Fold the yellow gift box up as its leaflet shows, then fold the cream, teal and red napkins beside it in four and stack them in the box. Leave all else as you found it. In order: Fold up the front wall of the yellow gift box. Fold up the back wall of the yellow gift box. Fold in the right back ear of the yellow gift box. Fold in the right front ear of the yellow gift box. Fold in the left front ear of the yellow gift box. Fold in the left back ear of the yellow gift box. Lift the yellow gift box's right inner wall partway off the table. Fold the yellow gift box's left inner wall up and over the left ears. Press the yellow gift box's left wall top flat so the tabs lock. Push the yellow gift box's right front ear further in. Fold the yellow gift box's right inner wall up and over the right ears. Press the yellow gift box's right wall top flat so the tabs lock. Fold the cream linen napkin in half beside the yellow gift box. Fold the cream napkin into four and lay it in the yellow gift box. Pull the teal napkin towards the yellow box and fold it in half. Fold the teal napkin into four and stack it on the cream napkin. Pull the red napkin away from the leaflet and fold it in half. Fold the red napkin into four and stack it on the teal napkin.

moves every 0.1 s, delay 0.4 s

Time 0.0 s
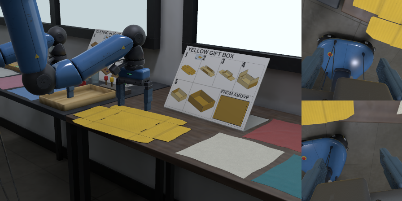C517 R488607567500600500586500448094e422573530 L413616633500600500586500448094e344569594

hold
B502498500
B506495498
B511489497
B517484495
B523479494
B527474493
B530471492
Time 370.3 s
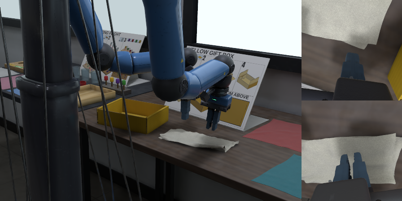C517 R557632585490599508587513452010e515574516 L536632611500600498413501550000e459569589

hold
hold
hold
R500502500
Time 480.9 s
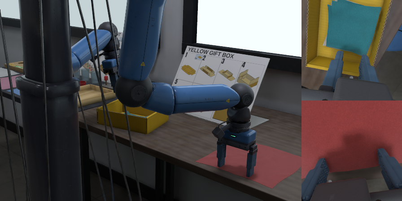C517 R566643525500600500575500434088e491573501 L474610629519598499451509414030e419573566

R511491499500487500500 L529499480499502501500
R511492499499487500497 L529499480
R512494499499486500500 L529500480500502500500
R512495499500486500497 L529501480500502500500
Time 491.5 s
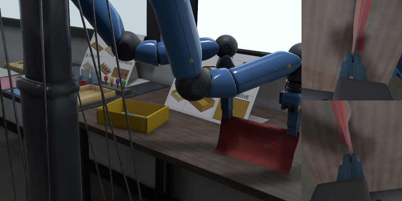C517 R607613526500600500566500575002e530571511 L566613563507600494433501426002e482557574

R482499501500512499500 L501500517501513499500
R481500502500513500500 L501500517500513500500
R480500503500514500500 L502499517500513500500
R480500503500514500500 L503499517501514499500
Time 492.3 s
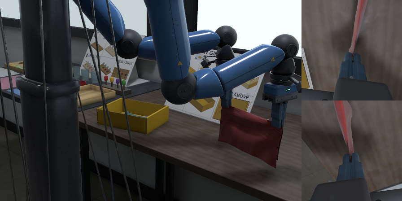C517 R596609527502600501585498552002e519574509 L567608574506600493415501448002e483556579

R476500507500515499500 L504499514500515500500
R477499508500515499500 L505499514500515499500
R476499509501515500500 L504500513500514499500
R476500510501515500500 L505499512501514499500
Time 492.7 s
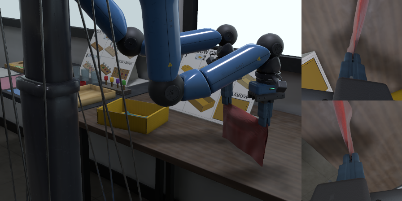C517 R585608530502600501596498529002e511574507 L569608582506600493404503471002e485554582

R476500510500514500500 L505499510501515499500
R476500511500514500500 L504499509500515499500
R477500512500515500500 L504499509500514499500
R478500512500514500500 L505499509500514500500
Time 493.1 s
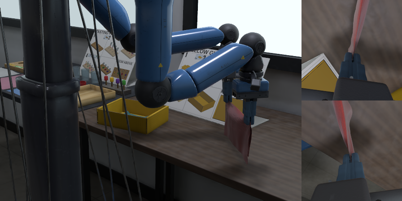C517 R574608533504600500600496506002e502574504 L571608588504600491400504494002e488552585

R479499512500513500500 L504500507500514500500
R479499513500513500500 L504499506500513499500
R480499513501513500500 L503499505500512499500
R481500513501513500500 L503499505500512499500
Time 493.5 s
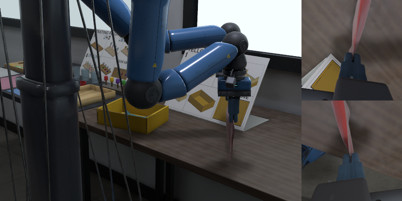C517 R564608538504600499599496484002e496574499 L573608593504600491401505516002e491549588

R482500512500512500500 L503500504500512500500
R484500511500510500500 L503499503500510500500
R491500507500506500500 L502499502500506499500
L500500501
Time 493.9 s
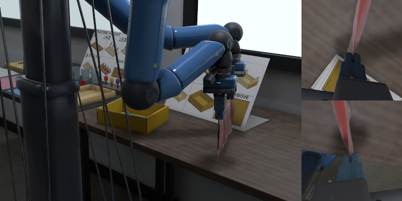C517 R555608544505600498593495465002e494573495 L575607595502599490407506536002e494546589

hold
hold
hold
hold
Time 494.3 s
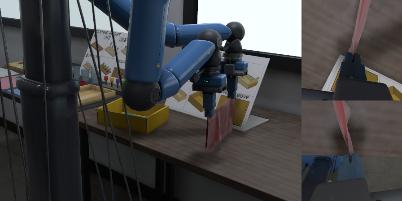C517 R548608549505600498587494451002e495573492 L576607597501599490413506549002e496543590

hold
hold
hold
hold
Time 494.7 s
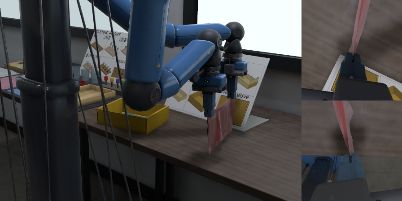C517 R548608549505600498587495451002e495573492 L576607597502599490413507549002e496543590

hold
hold
hold
hold
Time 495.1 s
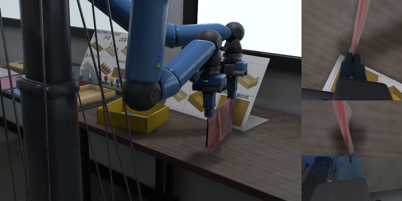C517 R548608549505600498587495451002e495573492 L576607597501599490413506549002e496543590

hold
R497509502499500498500 L497509501499500499500
R494518503498500497500 L494519503498500497500
R489520506498500495500 L490521506498500495500
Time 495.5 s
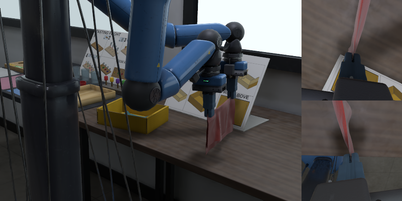C517 R548608549505600498587495451002e495573492 L576607597501599490413506549002e496543590

R485519508497500494500 L486518508497500494500
R483518509497500494500 L483518510497500494500
R482518510497500494500 L481519510497500494500
R481519510497500495500 L481519510497500494500
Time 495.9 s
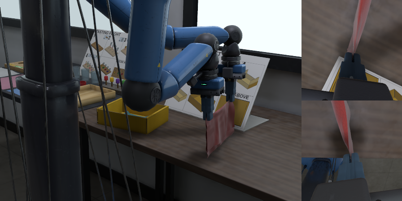C517 R547612550507600496587492451002e495572491 L574612597503599488413509549002e494546591

R480519511497500495500 L481520511496500494500
R480519511497500494500 L481520511496500494500
R481519511497500494500 L481519511497500494500
R481518511497500495500 L481518511497500494500
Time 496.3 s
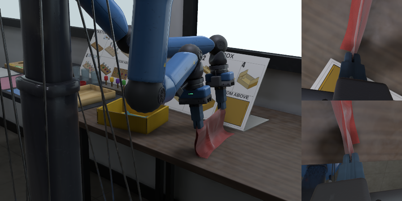C517 R540621554517598491586481452002e498572486 L567620601512598484415519549002e483555592

R480517510497500495500 L480518511497500494500
R481517510497500495500 L481517510497500494500
R482516510497500495500 L483516510497500494500
R483514509498500495500 L484514509497500495500
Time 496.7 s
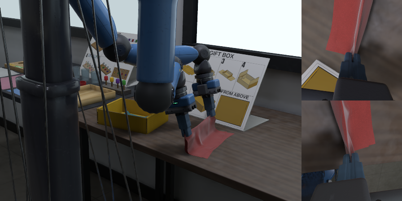C517 R532629559526596486583470453002e504573488 L559629606521595478417529547002e471562594

R485512508498500496500 L485512508498500496500
R488509507498500498500 L488510507499500497500
R490507505499500499514 L490508505499500498514
R494504502 L495504503
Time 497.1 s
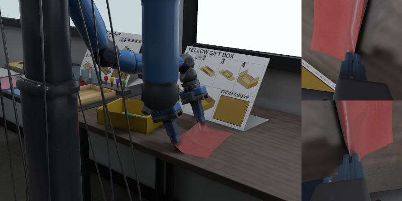C517 R523637563534592481580461455002e508574495 L551636611530592474420539546002e462567594

R498501500500500500500
hold
L499500500500500500500
hold
